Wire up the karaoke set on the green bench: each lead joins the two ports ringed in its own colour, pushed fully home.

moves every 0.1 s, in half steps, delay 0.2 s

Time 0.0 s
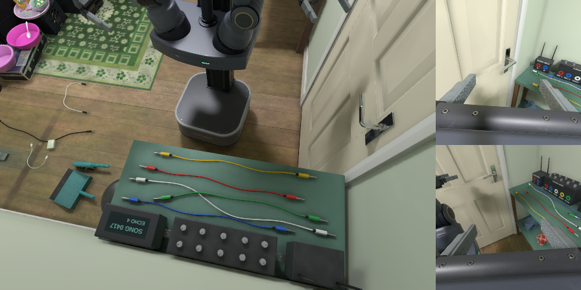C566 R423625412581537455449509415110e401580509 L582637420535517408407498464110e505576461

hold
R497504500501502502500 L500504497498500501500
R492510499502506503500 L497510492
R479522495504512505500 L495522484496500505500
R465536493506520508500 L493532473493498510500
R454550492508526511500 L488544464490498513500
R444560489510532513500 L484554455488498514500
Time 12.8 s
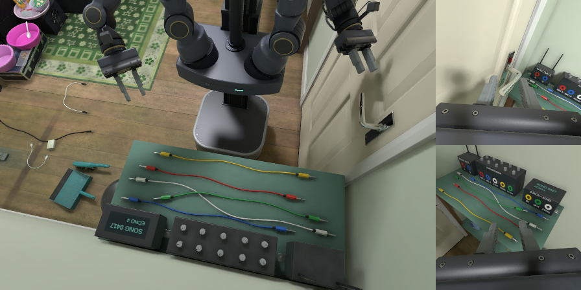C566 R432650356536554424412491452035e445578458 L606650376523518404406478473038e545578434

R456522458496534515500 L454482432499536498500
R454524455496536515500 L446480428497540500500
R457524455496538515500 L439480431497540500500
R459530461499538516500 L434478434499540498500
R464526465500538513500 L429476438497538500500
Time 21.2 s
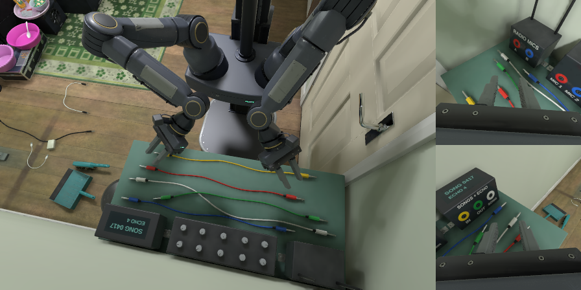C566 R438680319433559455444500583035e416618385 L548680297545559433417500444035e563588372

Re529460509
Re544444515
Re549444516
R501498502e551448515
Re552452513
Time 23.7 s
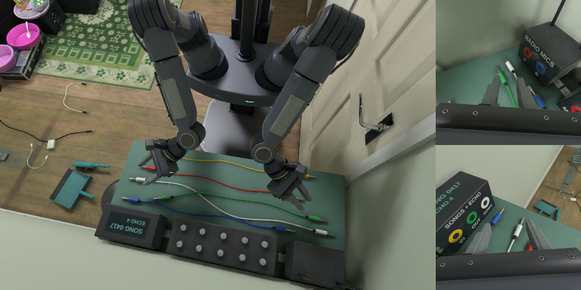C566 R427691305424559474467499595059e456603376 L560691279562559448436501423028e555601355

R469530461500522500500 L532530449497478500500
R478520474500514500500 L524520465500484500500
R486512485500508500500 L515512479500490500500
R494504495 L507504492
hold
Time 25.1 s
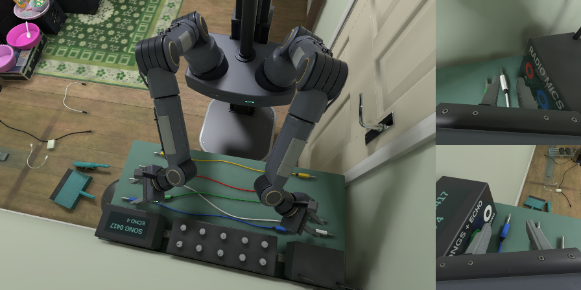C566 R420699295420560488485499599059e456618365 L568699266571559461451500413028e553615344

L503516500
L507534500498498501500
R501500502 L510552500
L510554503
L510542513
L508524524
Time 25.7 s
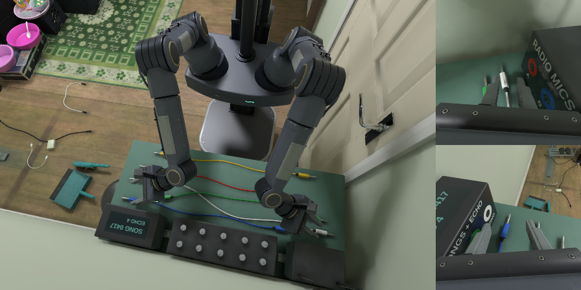C566 R420699295421560488485499599059e456618365 L569706266571559461452500412028e552620341

L508504534
L505494536501500502503
L499474526
L487458512500500500507
L460450503
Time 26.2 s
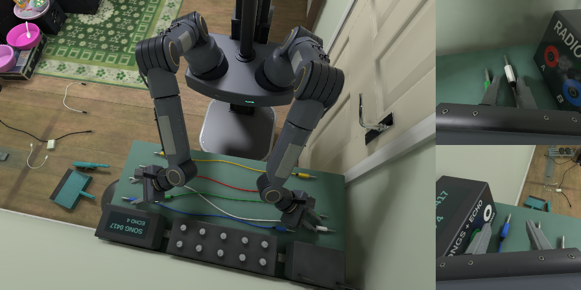C566 R420699295420559488485499599059e456618365 L571710272571559461452500412028e553616343

L435452496500502500503
L415462493
L412474493500502500503
L411488494502504499500
L415494493
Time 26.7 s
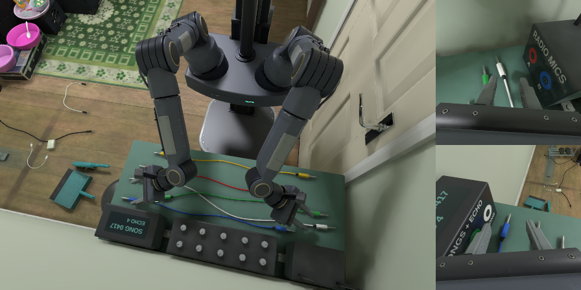C566 R420699295420560488485499599059e456618365 L557700271570559460451500413041e547614345

L432498496500502500500
L453498497
L477498499
hold
hold
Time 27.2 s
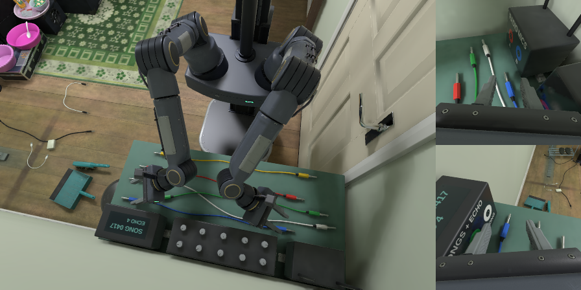C566 R420699295421560488485499599059e456618365 L540699270570559460450500414041e539619345

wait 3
L502500503
hold
hold
L501498502
hold
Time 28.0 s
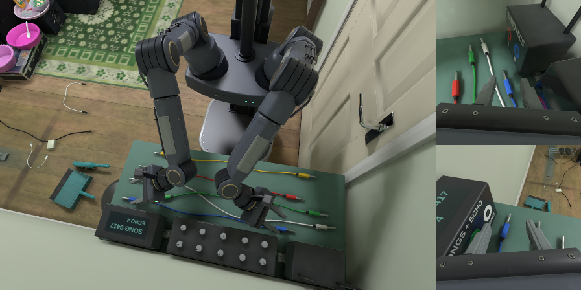C566 R420699295421560488485499599059e456618365 L539699270570559460450500414041e539619345

R500498503498500501490 L501498502500502500487
R497504500 L503502498499506498500
R493510498 L505510494498510497500
R490524497 L507526490496512495500
R489536498 L507538490495512494500
R492544499 L506544495496510495500
R494544499 L503542498
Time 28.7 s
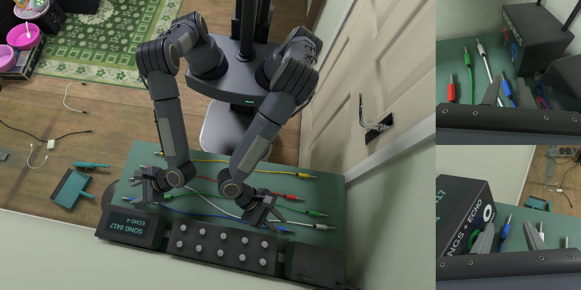C566 R418703294420559488485500599049e455621363 L541703268568557454444500417028e538621344

R498532501 L503532500
R501518502 L501520502
R501506502 L501508502
hold
hold
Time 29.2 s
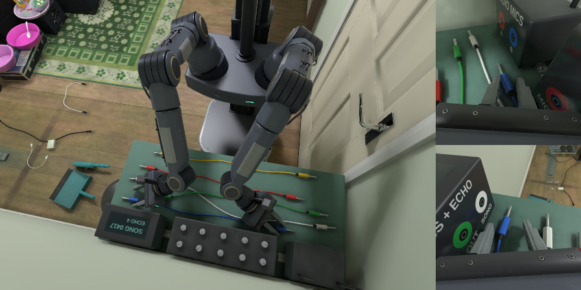C566 R417711294420559488485500599049e455626361 L541711267567555451441500419028e537625342

R501498502500498500460 L500498503499502498472
R501498502500498500460
R501498502498500501460 L500498503500500500500
hold
hold
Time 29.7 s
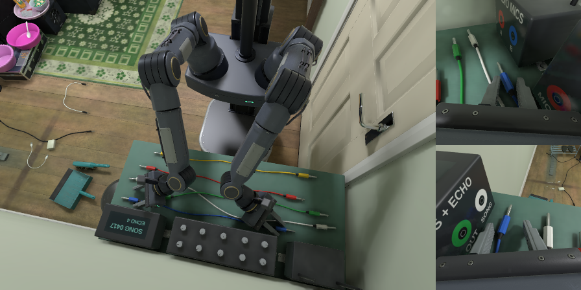C566 R417711294420559487484500599049e455626361 L541711267567554450440500420020e536625342

R500498503500500500460 L501498502
hold
hold
hold
hold
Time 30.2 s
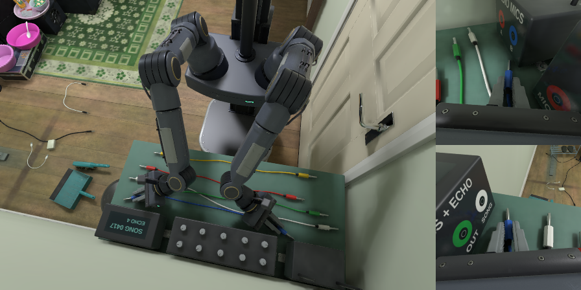C566 R417711294420559487485501599013e456626361 L541711267567555450441500420013e537625342

R501498504 L501496502
R502492503 L501490502
R504482502 L501480502
R508462501499496498500 L502462503500504500500
R517446502499492498500 L504446505502508499500
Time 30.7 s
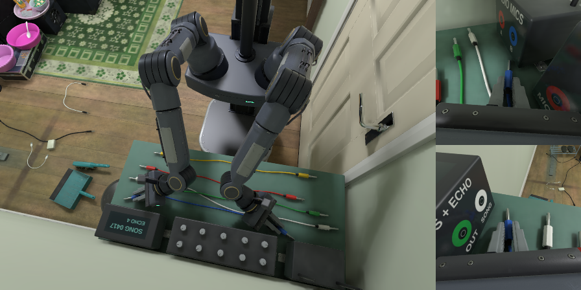C566 R418710294420559487485500599012e456625361 L541710267567555450441500420013e537624342

R531430502497486500500 L509430508503512498500
R547426503497480500500 L511424512504518495500e525438534
R570428503497472500500 L515428516505526494500
R586442506496468498500 L518442521505530494500
R603458501496464498500 L524458522507534492500
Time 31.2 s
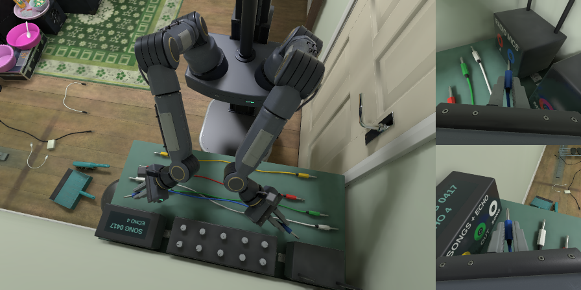C566 R425695294423559477473502596012e457611370 L543695269563554444432503427013e543610350

R612474499496462498500 L524474522506536491500
R619486496495460496500 L524486519504536489500
R621494495495460496500 L523492518504536489500
R618498492496460495500e534488509 L524498515504536489500
R620502491496460495500e535494507 L524502515504536489500
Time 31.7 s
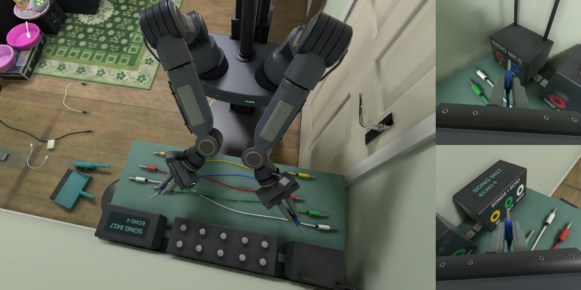C566 R453687294436559450443507582012e464602377 L549687274547553430414513451013e554598359

R620502491496460495500 L524504515504536489500
R623504491496460495500 L524502515502536489500
R618504492496460495500 L521502515502536489500
R616506491496460495500 L520506513503536490500
R608514485496462495500 L519514506503536490500
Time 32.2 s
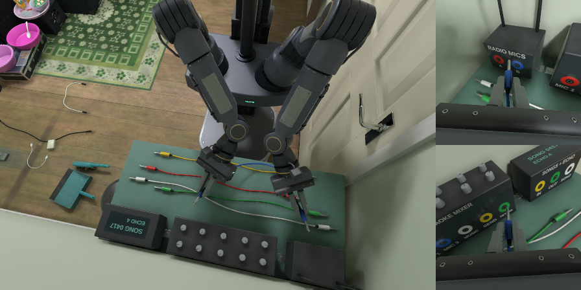C566 R485688291460559430418511557012e472601378 L555688277528552419404523482013e565594364

R596522478496464495500 L514524499502534489500
R577534473498468494500 L508532487500530490500
R559538469499472496500 L503538480500526493500
R539536469498478497500 L502536479498518494500
R525530477498486497500 L498530481499512496500
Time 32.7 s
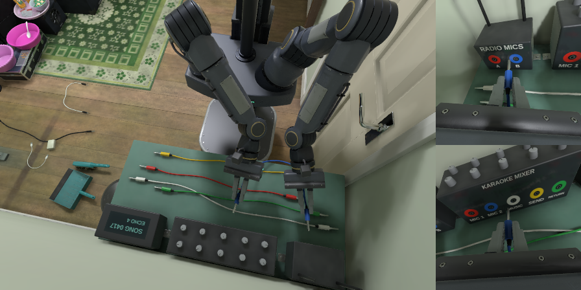C566 R510694286486559420405516528012e477607373 L558694276508552415406532511013e574597360

R511522484499492498500 L496520485499508498500
R502512489 L496512491
L498504497
hold
hold
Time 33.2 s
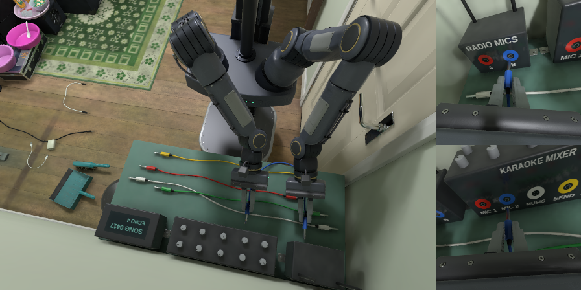C566 R514701280494558419403517519012e478612369 L558700272502551414408534518013e576602355

hold
hold
hold
R497498502 L497496502
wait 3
R498498497 L497498500502500499500
R496498488 L498498497
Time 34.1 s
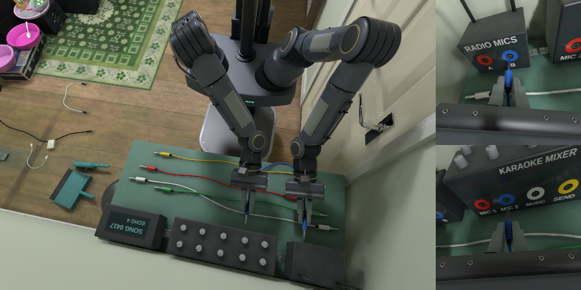C566 R514700280494558419403517519012e478612369 L558700272502551414408534518013e576601355

R493500478 L496498488503500498500
R492500469499498498500 L493498480
R491498462 L491496472
R490496460 L492498466e482512486
R490498460 L491498462e481514484
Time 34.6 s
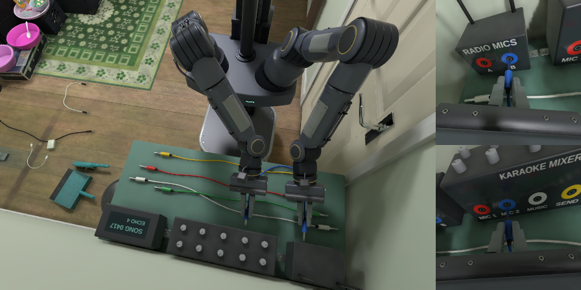C566 R513701275495558419403518518012e477615367 L557700268502553415408534519013e573602354

R489496458 L490498460e482514483
R489498461 L491496462e486514485
R490498463 L491496462497502500500e490512487
R493498478 L494496475
hold
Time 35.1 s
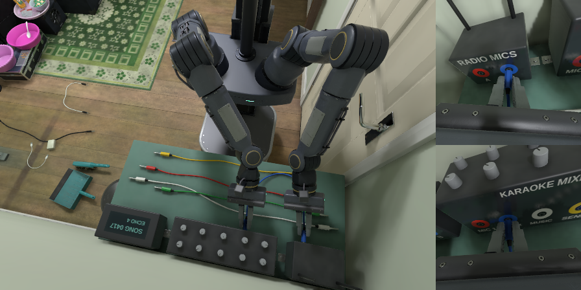C566 R512701267496559419403518518013e477619364 L556701261503554416408534519013e570604352

hold
R497498492497500500500 L497496492497500500500
R500498503500500500500 L500498503500500500500
R498498504 L498498504
R498498501500500500514 L498498501500500500514
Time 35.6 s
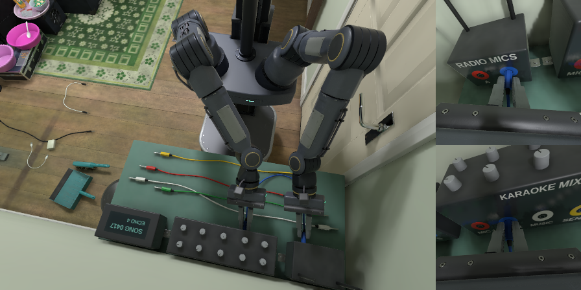C566 R512701267496560420403518518012e476619364 L556701261503555416408534519013e569604352

hold
hold
hold
hold
hold
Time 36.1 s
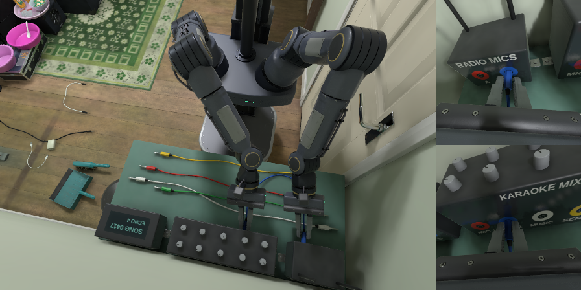C566 R512700267496560420403518518018e476618364 L556701261503555416408534519027e569604352

R499496506 L499496506
R499490508 L500490507
R498484511500502500500 L500482510498500501500
R493474518503506500500 L501474512498496504500
R484468522504512499500 L504468512498490507500
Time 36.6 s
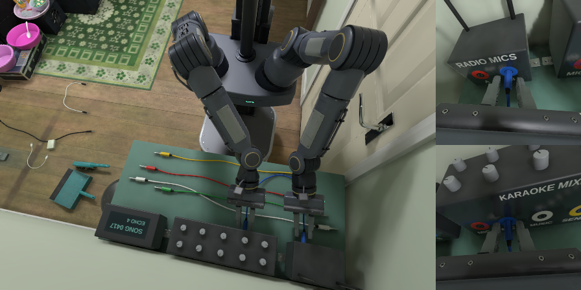C566 R511700268496560420403518519026e476617365 L556700262503555416408534519027e570602353

R469466523507520500500 L506464511495484514500
R459470525510526500500 L506466511494478519500
R450476527514532499500 L507472510494472522500
R443482527513536498500 L507482510494470522500
R438490524513538498500 L510488513493468520500
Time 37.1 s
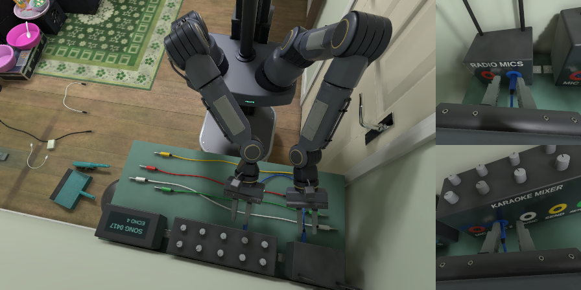C566 R505692273484564425407516534026e474612369 L558692264508552415403524505027e570598358

R439496523512538499500 L511494514493466518500
R441498524512538499500 L510496517492466516500
R439498525509540498497 L509496518492466516500e472502496
R437498526507540500500 L510498520494464515500e470502497
R440498527507540500500 L509498518496466511500
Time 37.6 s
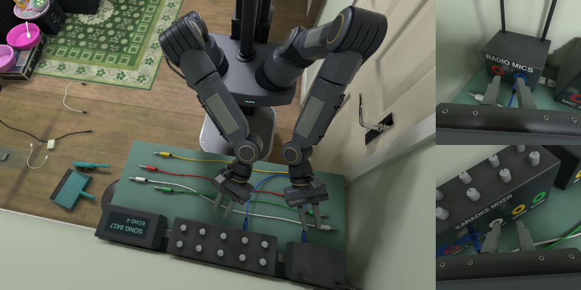C566 R490691279462573443425512565026e471611369 L561690267524550417403506476027e566598358

R441500529506540501500 L510498517497466510500
R441500531504540502500 L509498518497466510500
R442502533504540502500 L509498518499464508500
R442502533505540504500 L509498518500464507500
R442508533504540505500e507516490 L509500518504466505500
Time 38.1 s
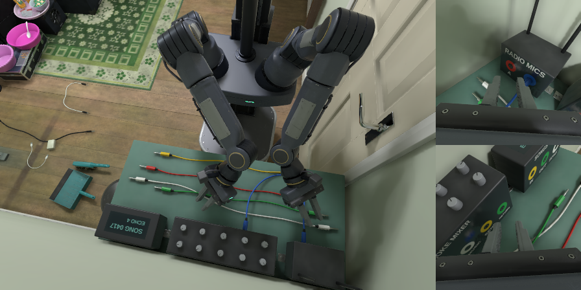C566 R475691285445575463452508587023e470613368 L563690272544550425415496447027e560599357

R442512533503540508500e506520488 L509502518505466506500
R445514533503540508500 L509502518506466505500
R444518532503540508500 L509502518506466505500
R445520531504540509500 L509506518509468506500
R448518531504538509500 L510506517511468504500
